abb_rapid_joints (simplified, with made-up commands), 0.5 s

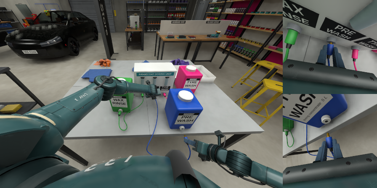R joints 50 64 -95 119 -157 21 80, 390 -153 45, 47 56 -68, 26 -83 -50, 17. L joints 77 10 -113 50 -126 40 94, 691 111 52, 63 3 -77, 34 -91 25, 17. Torso joints 472. Base. Head 18 42. Camera 103 26 587, 71 23 -66, 31 -95 0
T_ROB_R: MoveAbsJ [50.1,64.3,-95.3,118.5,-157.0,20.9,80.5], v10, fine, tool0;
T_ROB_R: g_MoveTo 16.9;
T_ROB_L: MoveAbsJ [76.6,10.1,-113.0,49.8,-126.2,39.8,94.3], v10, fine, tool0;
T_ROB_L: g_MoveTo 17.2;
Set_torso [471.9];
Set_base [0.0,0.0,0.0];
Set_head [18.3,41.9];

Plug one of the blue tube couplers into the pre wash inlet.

T_ROB_R: MoveAbsJ [51.0,63.8,-95.9,117.8,-155.8,20.7,79.9], v10, fine, tool0;
T_ROB_R: g_MoveTo 0.0;
T_ROB_L: MoveAbsJ [75.1,7.7,-112.5,42.3,-125.2,36.7,90.8], v60, fine, tool0;
T_ROB_L: g_MoveTo 0.2;
Set_base [0.2,0.0,0.0];
